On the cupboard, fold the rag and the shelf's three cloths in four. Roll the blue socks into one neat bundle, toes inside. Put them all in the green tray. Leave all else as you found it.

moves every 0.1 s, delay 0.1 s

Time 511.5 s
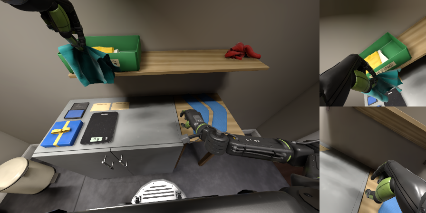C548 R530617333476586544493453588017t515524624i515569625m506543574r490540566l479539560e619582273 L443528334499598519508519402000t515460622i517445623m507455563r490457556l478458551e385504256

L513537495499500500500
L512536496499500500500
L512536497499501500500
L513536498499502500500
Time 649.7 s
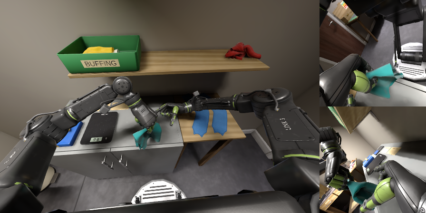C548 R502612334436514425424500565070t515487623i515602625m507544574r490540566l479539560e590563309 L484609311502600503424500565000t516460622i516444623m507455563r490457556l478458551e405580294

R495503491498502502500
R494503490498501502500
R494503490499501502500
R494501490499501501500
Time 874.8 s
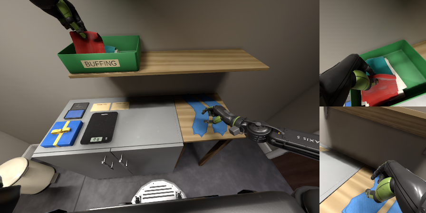C548 R562617338456583533484456588016t515525624i515569625m506543574r490540566l479539560e632555250 L427531371539592494511489401000t514462625i517447626m506455563r490457556l478458551e397532293

L499502509500497502500
L499502509500497501500
L499502509500497502500
L499502508500497502500
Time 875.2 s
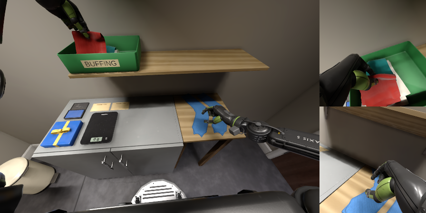C548 R562617338456583533484456588016t515525624i515569625m506543574r490540566l479539560e632554249 L427532375538592495515488402000t514462625i517447626m506455563r490457556l478458551e401531295

L500502507499498501500
L499502507499498501500
L499502507500498501500
L499503507500498501500
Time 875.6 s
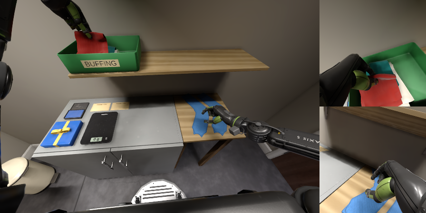C548 R562617338456583533484456588016t515525624i515569625m506543574r490540566l479539560e632554249 L427533379536593495519487403000t514462625i517447626m506455563r490457556l478458551e405529297

L499504508500498502500
L500504508500498502500
L500504507499498501500
L500504507499499501500
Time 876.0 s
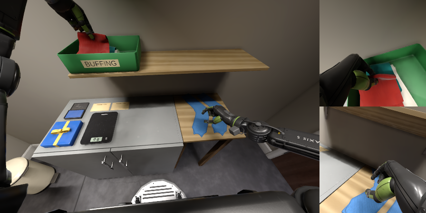C548 R562617338456583533484456588016t515525624i515569625m506543574r490540566l479539560e632554249 L427536383534594495522487403000t514462625i517447626m506455563r490457556l478458551e409528298

L499504506500499501500
L499503505500498501500
L498503504
L499501502500499501500
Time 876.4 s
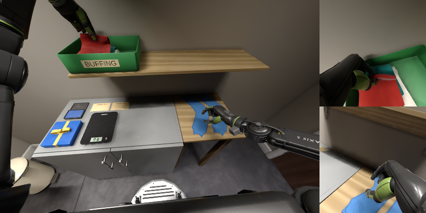C548 R562617338456583533484456588016t515525624i515569625m506543574r490540566l479539560e632554249 L427538387532594495525486404000t514462625i517447626m506455563r490457556l478458551e413527300

L499500501
hold
L499500499
hold
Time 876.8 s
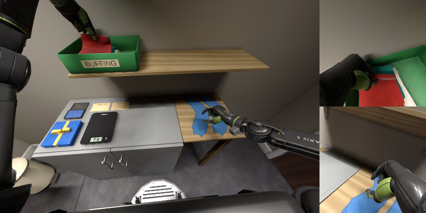C548 R562617338456583533484456588016t515525624i515569625m506543574r490540566l479539560e632554249 L427538388532595495525486404000t514462625i517447626m506455563r490457556l478458551e415526301

hold
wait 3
L499500499
L499502501501500501500
L499503502501501502500
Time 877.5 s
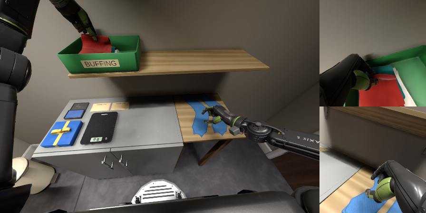C548 R562617338456583533484456588016t515525624i515569625m506543574r490540566l479539560e632554249 L427539388532595495525487404000t514462625i517447626m506455563r490457556l478458551e415527301

L499504502501501503500
L500503502502500502500
L500503502502500502500
L499503502501500502500
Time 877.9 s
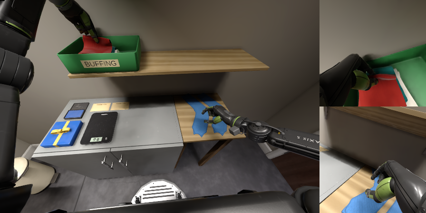C548 R562617338456583533484456588016t515525624i515569625m506543574r490540566l479539560e632554249 L427541390528596497525490404000t514462625i517447626m506455563r490457556l478458551e414528301

L499503501
L499502500501500501500
hold
hold
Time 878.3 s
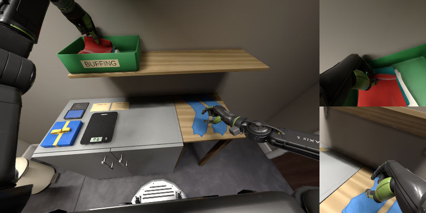C548 R562617338456583533484456588016t515525624i515569625m506543574r490540566l479539560e632554249 L427542391526597498525491404000t514462625i517447626m506455563r490457556l478458551e414529301

hold
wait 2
L499499499501500500500
L498499499502500501500t502489496i501510496m500500502r500501502l501501501
L498499500504500502500t501498498i499500499m500501507r500504504l501501503
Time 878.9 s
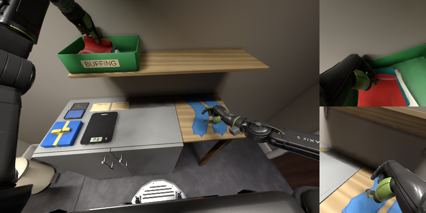C548 R562617338456583533484456588016t515525624i515569625m506543574r490540566l479539560e632554249 L427542391526597499525492404000t514462625i517447626m506455563r490457556l478458551e414529301

L498498501506500503500t501502499i499496499m500501508r500502508l501502507e489503496
L498499501507500503500t501508500i499490500
L498499501507500503500t501507500i499491500l500501504
L499499501507500503500t500507500i499492500m500500502r500500502
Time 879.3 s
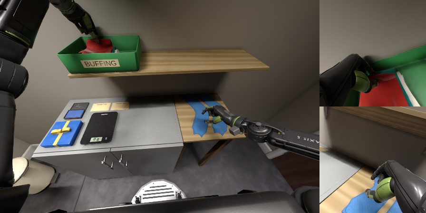C548 R562617338456583533484456588016t515525624i515569625m506543574r490540566l479539560e632554249 L426542392521597508525502403003t515466624i516441625m506456571r490460564l479460558e409531300

L500499500507500503500m500500502l500500501
L499499500507500503500m500500502
L499498500507500503500
L499498500507500503500i500499500
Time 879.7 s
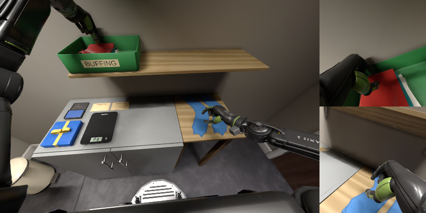C548 R562617338456583533484456588016t515525624i515569625m506543574r490540566l479539560e632554249 L426542393516597518525514404010t515471624i515435625m506456574r490460566l478461559e404534298

L500497500507500503500t500501500i500499500
L499497500508500503500
L499497500508500503500t500502500i499498500
L499498499506500502500
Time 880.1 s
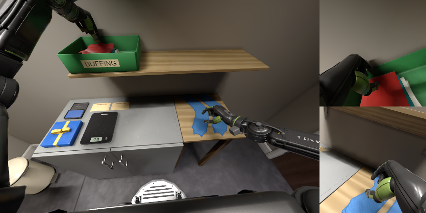C548 R562617338456583533484456588016t515525624i515569625m506543574r490540566l479539560e632554249 L426541394512595528524524406011t515472624i515435625m506456574r490460566l478461559e400537296

L500497499505500502500i500498500
L500498499504500501500
L500499499503500501500
L499499499
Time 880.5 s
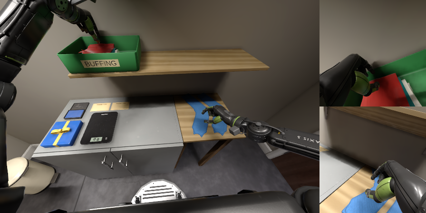C548 R562617338456583533484456588016t515525624i515569625m506543574r490540566l479539560e632554249 L426540395509593536523533409014t515473624i515433625m506456574r490460566l478461559e398539295

hold
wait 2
L499497498
L499494498
L500491497
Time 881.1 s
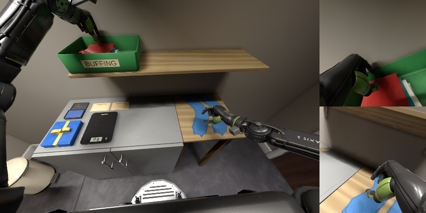C548 R562617338456583533484456588016t515525624i515569625m506543574r490540566l479539560e632554249 L426540395508593536523534409014t515473624i515433625m506456574r490460566l478461559e398539295

L500489496
L499487496499501500500
L499485495499501501500
L500485494499501501500
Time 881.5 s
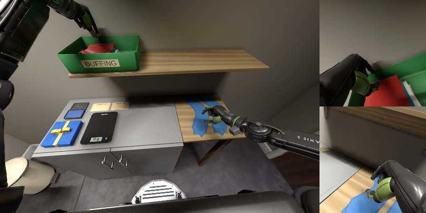C548 R562617338456583533484456588016t515525624i515569625m506543574r490540566l479539560e632554249 L426535394508593536523533408014t515473624i515433625m506456574r490460566l478461559e399537295

L500485494
L500486494499500501500
L500488493498501501500
L500490492498501501500
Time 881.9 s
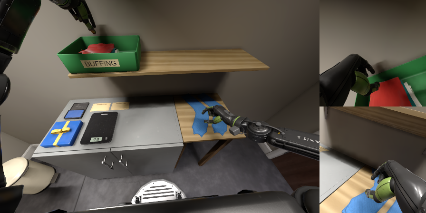C548 R562617338456583533484456588016t515525624i515569625m506543574r490540566l479539560e632554249 L426529392507594534522532408014t515473624i515433625m506456574r490460566l478461559e400533295

L501491490498501501500
L502491487497502502500
L502491485496502502500
L503491483495502502500e500489496
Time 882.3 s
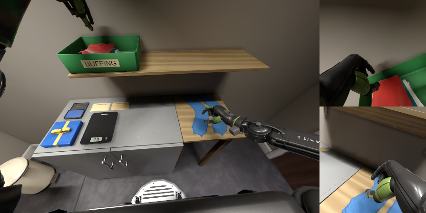C548 R562617338456583533484456588016t515525624i515569625m506543574r490540566l479539560e632554249 L427526388506595530519529406014t515473624i515433625m506456574r490460566l478461559e401530294

L503491482495503502500
L503491481495503503500
L503493481495503503500
L504493481495502502500
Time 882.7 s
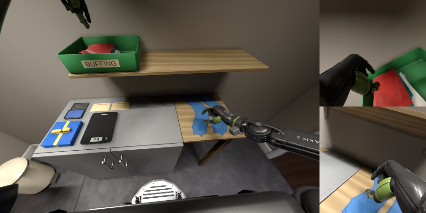C548 R562617338456583533484456588016t515525624i515569625m506543574r490540566l479539560e632555250 L429523380503597523514523404014t515473624i515433625m506456574r490460566l478461559e400526293

L503494482495502502500
L503495485496502502500
L503495487497502502500
L502496490
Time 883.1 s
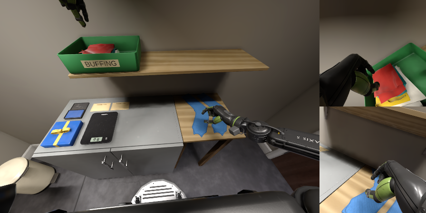C548 R562617338456583533484456588016t515525624i515569625m506543574r490540566l479539560e632555250 L431520373501599517510516402014t515473624i515433625m506456574r490460566l478461559e400524292

L500498494498501501500
L499499496
hold
hold
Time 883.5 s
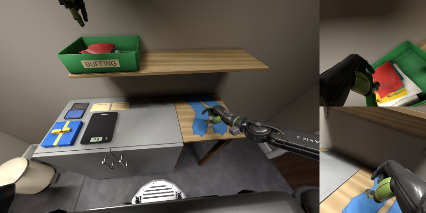C548 R562617338456583533484456588016t515525624i515569625m506543574r490540566l479539560e632555250 L431520370499599514508514401014t515473624i515433625m506456574r490460566l478461559e401523292

hold
B500496500
B500486500
B500472500
B500461500
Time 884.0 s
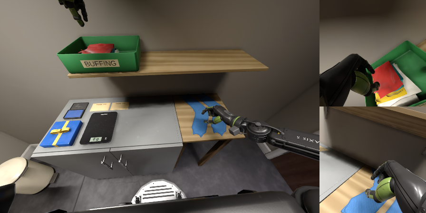C548 R563617338456583533483456588016t515525624i515569625m506543574r490540566l479539560e634555250 L432520370500599514508514401014t515473624i515433625m506456574r490460566l478461559e403523292

L510497500 B500455500
B500455500
B500462500
B500474500
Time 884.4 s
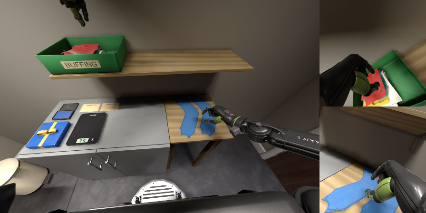C548 R565619339455583533483456588016t515525624i515569625m506543574r490540566l479539560e637556251 L434521369499599514509514401014t515473624i515433625m506456574r490460566l478461559e406525290

B500489500
hold
hold
hold
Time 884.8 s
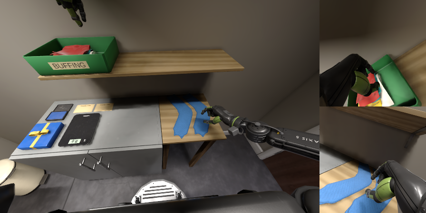C548 R561618339455583533484456588016t515525624i515569625m506543574r490540566l479539560e630556250 L430520371499599514508514401014t515473624i515433625m506456574r490460566l478461559e398524291

hold
hold
hold
hold
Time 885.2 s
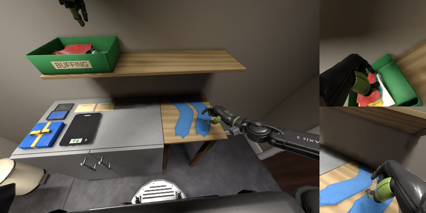C548 R563616338456583533484456588016t515525624i515569625m506543574r490540566l479539560e633553249 L433518370499599514508514401014t515473624i515433625m506456574r490460566l478461559e403522292

hold
L499500494
L502500489t501501500
L505500482500501499500
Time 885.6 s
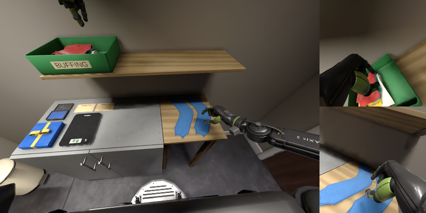C548 R563616338456583534484456588016t515525624i515569625m506543574r490540566l479539560e633553249 L433518370499599514508514401014t515473624i515433625m506456574r490460566l478461559e402522291

L507501475t500501500i500499500
L508503469499502498500
L510503466t500501500
L511503465499502498500
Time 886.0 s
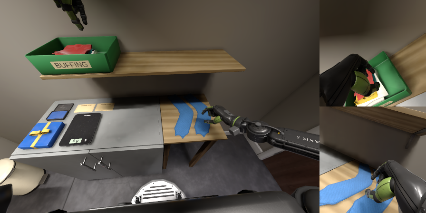C548 R563616338456583533484456588016t515525624i515569625m506543574r490540566l479539560e633553249 L436519360501599514506514401015t515474624i515432625m506456574r490460566l478461559e397524288

L512504464499502498500
L512505466498502498500e489499489
Rt500499500 L513504469498503497500t500501500i500499500e489494486
R500499500 L513504475498503497500e493495490
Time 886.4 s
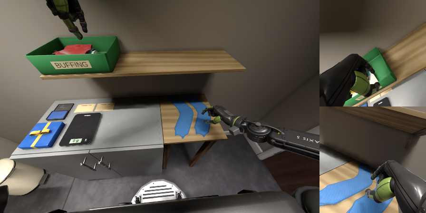C548 R563616338456583534484456588016t515525624i515569625m506543574r490540566l479539560e633553249 L442522345504599513504512401016t515475624i515432625m506456574r490460566l478461559e392525284

R500500502i500501500 L513506481498502498500
R499500506499500499500 L513508487498502498500
R499500508498500499500t500499500 L514511491498503498500t500501500i499499500
R500501510498501499500 L516515493498503498500
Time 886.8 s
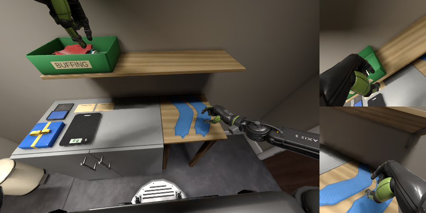C548 R563616340456584533484457589018t515524624i515570625m506543574r490540566l479539560e633554251 L448524336507599510501510401017t515476624i516431625m506456574r490460566l478461559e390525282

R500502512498501498500 L518518494498502498500
R499502513498501498500 L519523494497502498500i500499500
R499502515498501498500t500499500i500501500 L520526495496502498500
R499502516497501498500 L521530495496503498500
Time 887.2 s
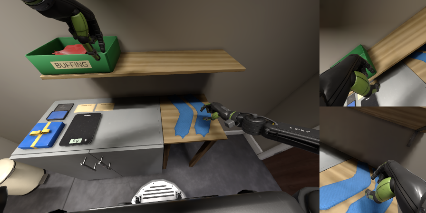C548 R564618345458586530484460590019t515523624i515570625m506543574r490540566l479539560e632555255 L456533333510599506498507400018t515476624i515430625m506456574r490460566l478461559e391528285

R499502517497501498500 L522532496497503498500t500501500i500499500
R499502518497501498500 L523534497497502498500
R499503518497501497500t500499500 L525535497496502498500e507514511
R499503518497501497500 L526536497496503498500e508514511
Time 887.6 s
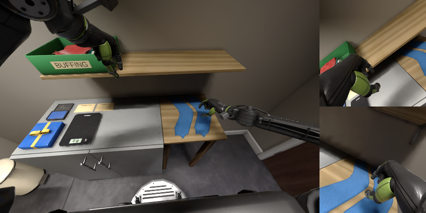C548 R564619352461588527484464592020t515522624i515571625m506543574r490540566l479539560e630555263 L465545332513599501494502400019t515477624i515429625m506456574r490460566l478461559e393534289

R499503518497501498500i500501500 L525536498497503498500t500501500e510516512
R498503517497501498500 L526537498497503498500e512518513
R498503516497501498500 L526536498497503498500i500499500e514518513
R498504516496501498500 L526535498498503498500e513519512
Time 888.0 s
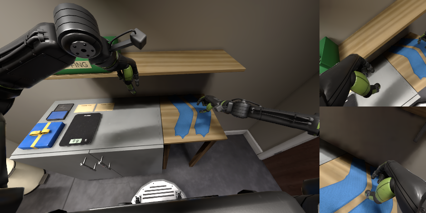C548 R563622361464591522484471594021t515522624i515572625m506543574r490540566l479539560e626553273 L479564331516599494490496401020t515478624i515429625m506456574r490460566l478461559e398541294

R497504517496501498500 L527533498499503497500t500501500e516519512
R497505518496501497500 L526531499499503498500e517517511
R497506520496501497500 L526530499500502498500
R497506521496501497500 L526528499500502498500
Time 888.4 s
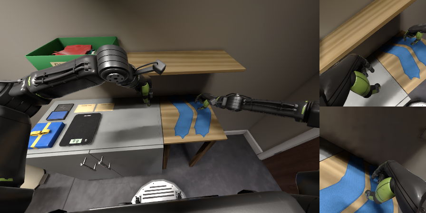C548 R563625369467593517484477596021t515522624i515572626m506543574r490540566l479539560e621549283 L491579330518598490485493401021t515478624i515428625m506456574r490460566l478461559e405549300

R498506521496501497500 L526525498500503498500
R498505519496501497500 L523521499501503498500
R498504515497501497500 L519517499501502498500
R498503514498501498500e477490518 L518515499501502499500
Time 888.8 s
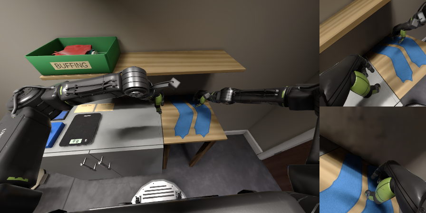C548 R562628378471595511485484598021t515522624i515572626m506543574r490540566l479539560e610542295 L503591330520597489481493402021t515478624i515428625m506456574r490460566l478461559e413556303

R499502513498501498500e482498514 L516513499501502499500
R500502511498501498500 L513510499
R498502510498500498500 L512508499500501499500
R496503509498500499500e498517504 L512510499500501499500
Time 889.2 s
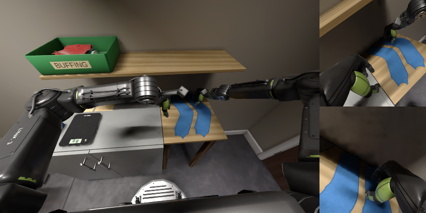C548 R562629383474596508486488598021t515522624i515572626m506543574r490540566l479539560e603540301 L510597330521597489478494403021t515478624i515428625m506456574r490460566l478461559e419560305

R499503508498500499500 L513510499501501499500
R497503513498500498500 L518514499501502499500e514508503
R498505517497501497500e491524508 L526520499500503498500e521510504
R497506517496501497500 L529523501501503498500
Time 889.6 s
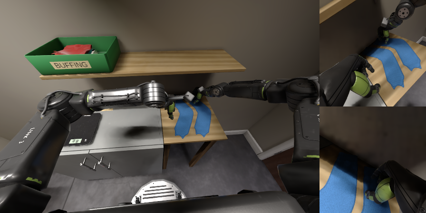C548 R561631387475597505485491599021t515522624i515572626m506543574r490540566l479539560e602548302 L516601330522597489477495403021t515478624i515428625m506456574r490460566l478461559e424563307

R498506515496501498500 L529522500501503498500
R498503514498501498500 L528520499501503498500
R498502510498501498500 L527520499501502498500
R498501506 L527520500501502498500
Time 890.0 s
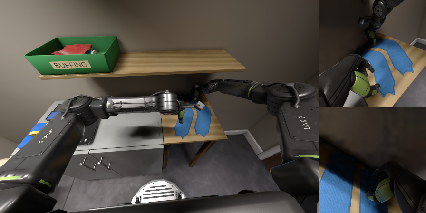C548 R561634395478598499486498599021t515522624i515572626m506543574r490540566l479539560e596556306 L531613330525596488471496404021t515478624i515428625m506456574r490460566l478461559e435569307

R498500504 L528521500501502498500
R499500501500500499500 L529522499501502498500e526511497
L530522499501503498500e528510496
R499498499500500500500 L529521500e528512494
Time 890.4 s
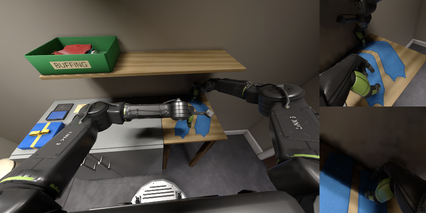C548 R560635398479598497487500599021t515522624i515572626m506543574r490540566l479539560e593558308 L544623331526596488468497405021t515478624i515428625m506456574r490460566l478461559e446575306

L527520500502502498500e527510494
L524518500502502498500e524509493
L521514500
L515510499501501499500
